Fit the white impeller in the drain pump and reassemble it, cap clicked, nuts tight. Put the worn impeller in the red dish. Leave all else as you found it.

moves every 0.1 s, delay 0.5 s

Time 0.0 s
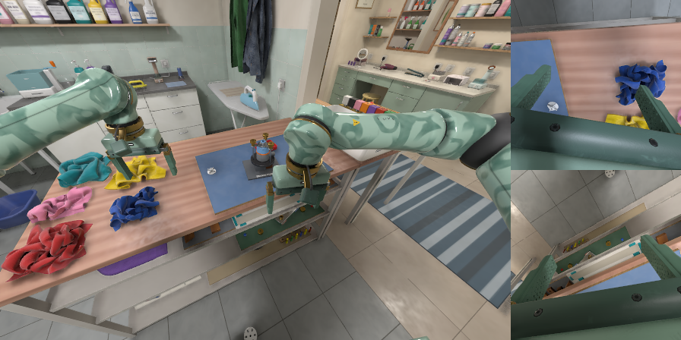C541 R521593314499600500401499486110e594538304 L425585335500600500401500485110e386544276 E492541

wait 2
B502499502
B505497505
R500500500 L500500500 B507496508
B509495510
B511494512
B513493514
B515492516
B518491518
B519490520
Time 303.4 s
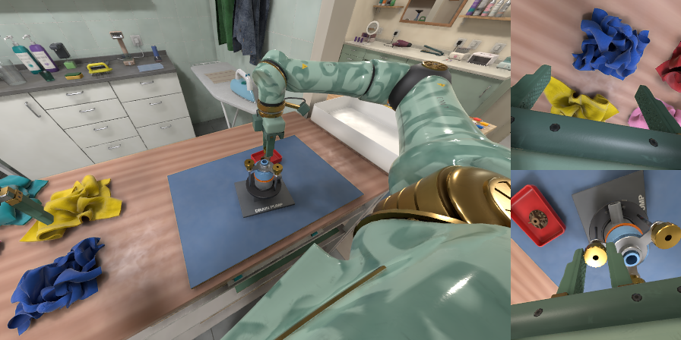C546 R507588350499600500510500401027e579536335 L382583278500600500423500436110e377531207 E460546

R501499500500500500510
R501499500500496500508
R501499499500477500500
R500499499500456499500
R500499499500446499500
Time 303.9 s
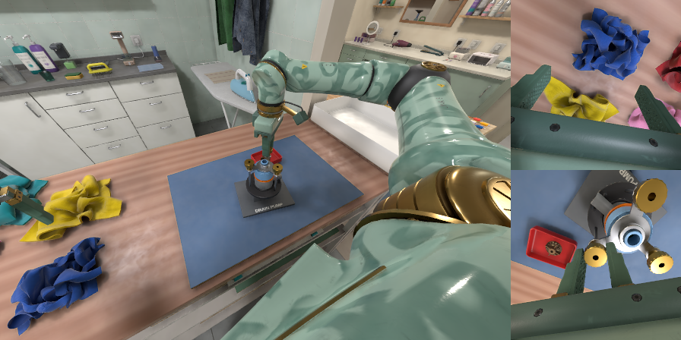C546 R507588350500600500462500408027e579536335 L382583278500600500423500436110e377531207 E460546

R500499499499445500500
R500500500499444500500
R500500500500444500500
R500500500500444500500
R500499499500445500500e501493499 Le500500500
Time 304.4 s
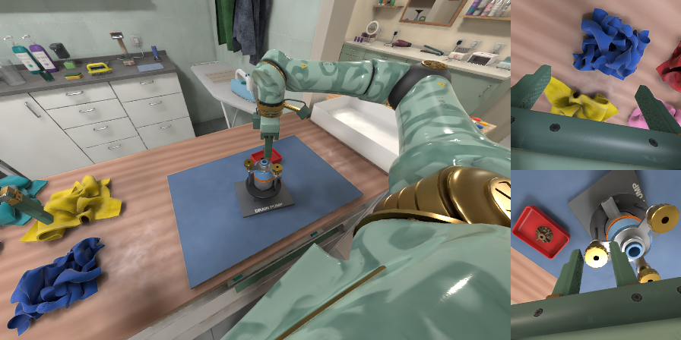C546 R507588350500600500504500400035e578535335 L382583278500600500423500436110e377531207 E460546

R501499499500445500500
R500499500500445500500
R500500500500444500500
R500500500499445500500
R501500499499445500500
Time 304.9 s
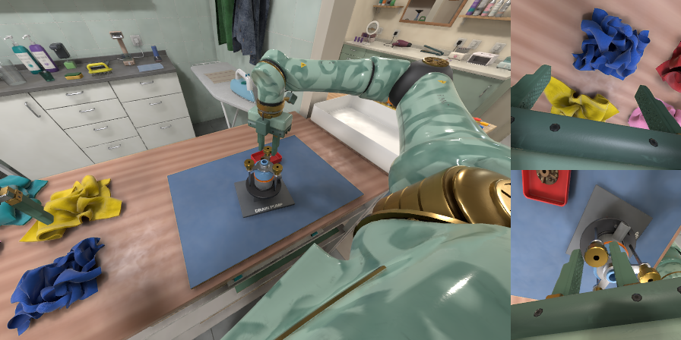C546 R507588350500600500588500453035e578534335 L382583278500600500423500436110e377531207 E460546

R500499499500445501500e501495498
R500499499500444501500
R500499500500444500500
R500500500500445500500
R500500500500445500500
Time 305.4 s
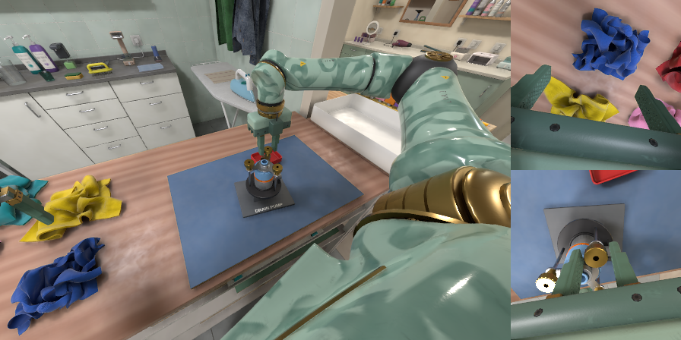C546 R507588350501600500585500552035e578531334 L382583278500600500423500436110e377531207 E460546

R501500499500445500500e499494499
R501499499500445500500
R500499499500445500500
R500500500499448500465
R500500500499468500500
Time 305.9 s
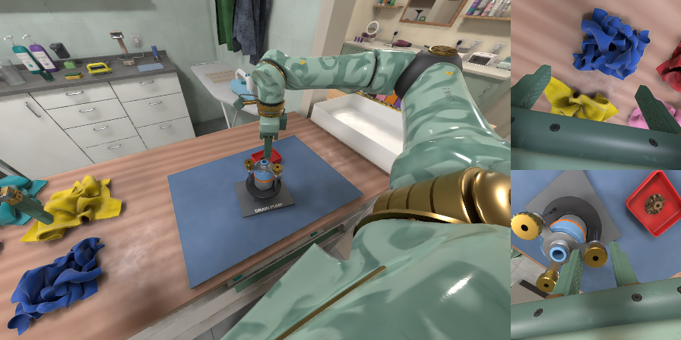C546 R507588350500600500498500600035e578529334 L382583278500600500423500436110e377531207 E460546

R501501500500492500500
R501501500500521500500
R501501500500544500500
R501501500500554500500
R501501500500557500500e500502500
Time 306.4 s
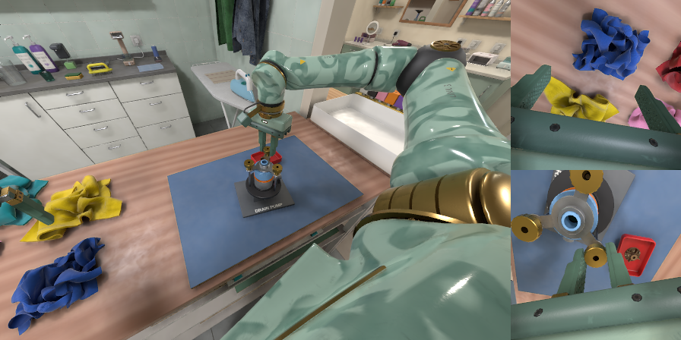C546 R507588350500600500416500555026e578528334 L382583278500600500423500436110e377531207 E460546

R501501500500557500500
R501501500500557499500
R501501500500557499500
R501501500500557499500
R501501500500556499500
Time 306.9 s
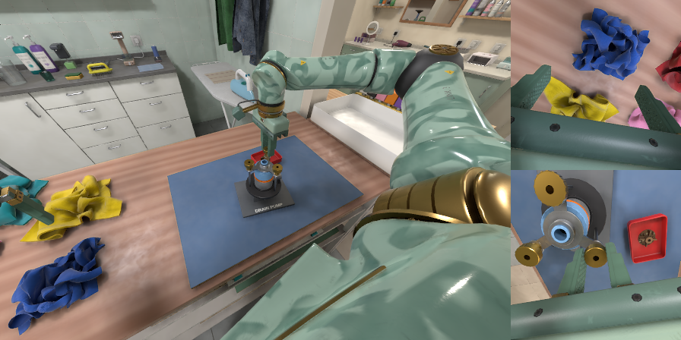C546 R507588350500600500461500592026e578529334 L382583278500600500423500436110e377531207 E460546

R501501499500556499500e499501500
R501501499500556499500
R501500499500556499500
R501500499500556499500
R500500499500555499500
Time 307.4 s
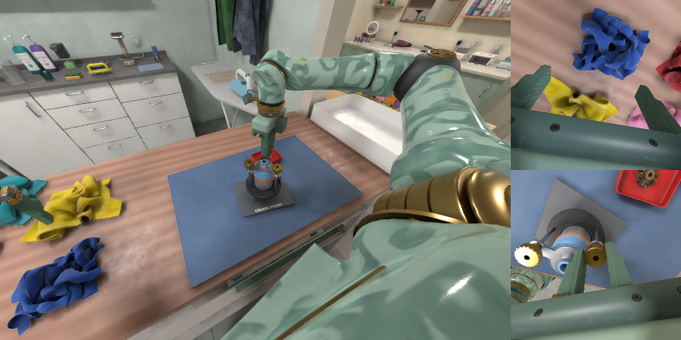C546 R507588350499600500560501580026e578531334 L382583278500600500423500436110e377531207 E460546

R500500499500555499500
R500500499500556499500e499501501
R500500499500555499500
R500500499500555499500
R500500499500556500500
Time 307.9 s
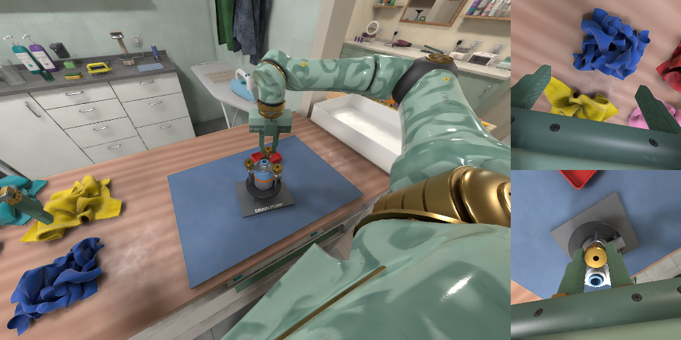C546 R507588350499600500599501488026e579532334 L382582278500600500423500436110e377531207 E460546

R500500499500555500500
R500500500500555500500
R500500500500552500510e498502501
R500499500500533500509
R500499500500508500500
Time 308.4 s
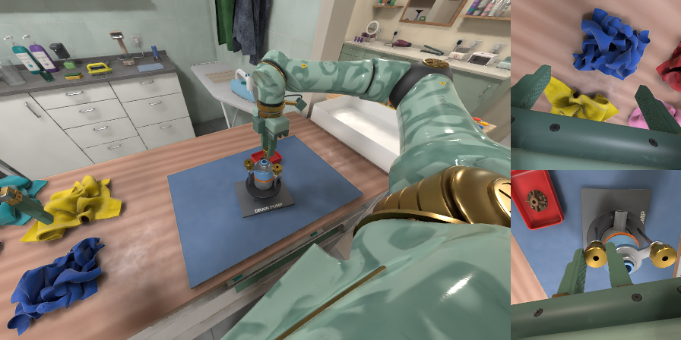C546 R507588350500600500540500408026e578534335 L382583278500600500423500436110e377531207 E460546

R500499499500478500500
R500499499500456500500
R500499500500446500500
R500500500500445500500e499493500
R500500499500445500500
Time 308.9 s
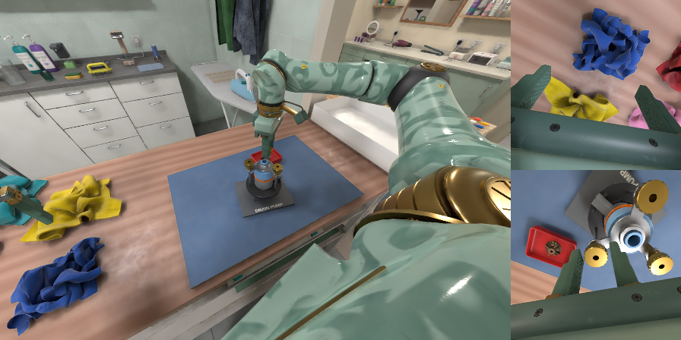C546 R507588350500600500462500407035e579536335 L382582278500600500423500436110e377531207 E460546

R501499499500444500500
R501500499500444499500
R500500500500444500500
R500500500499445500500
R501499500500445500500
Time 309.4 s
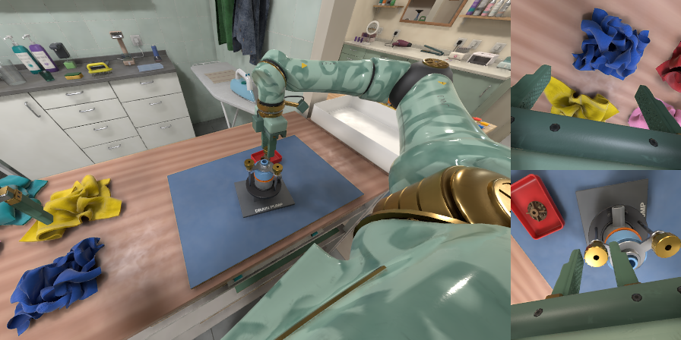C546 R507588350500600500544500410035e578534335 L382582278500600500423500436110e377531207 E460546

R500499500500445500500e500493499 Le500500500
R500499499500445500500
R500499499500445500500
R501500500500445500500
R500500500500445500500
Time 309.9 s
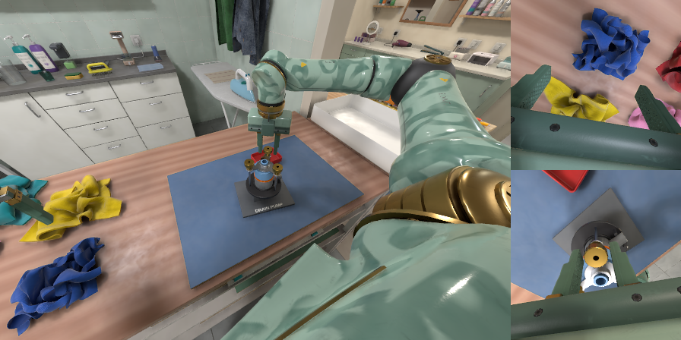C546 R507588350500600499600500493035e578533334 L382582278500600500423500436110e377531207 E460546

R500500499500445500500
R500500499499444500500e500495499
R500499500499445500500
R501499500500445500500
R501500499500444500500
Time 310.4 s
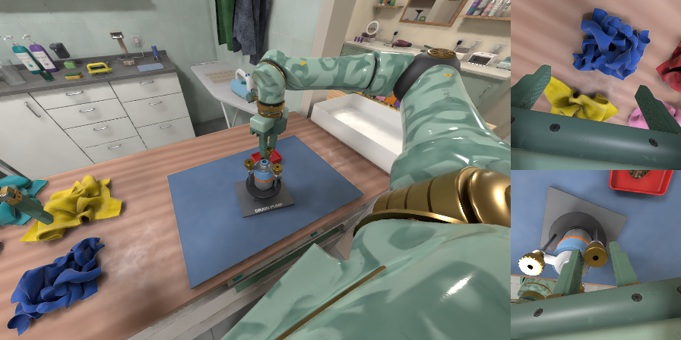C546 R507588350500600500557500582035e578530334 L382582278500600500423500436110e377531207 E460546

R500500499500444500500
R500499500500448500500e499493499
R500499500499468500500
R500499500500489500500
hold
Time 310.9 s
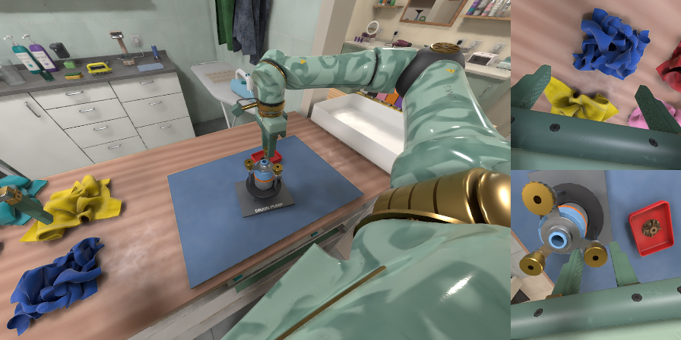C546 R507588350500600500458500591035e578528334 L382582278500600500423500436110e377531207 E460546

hold
R501500499500500500465
R501501499500504500500
R500501500500523500500
R500501500500544500500
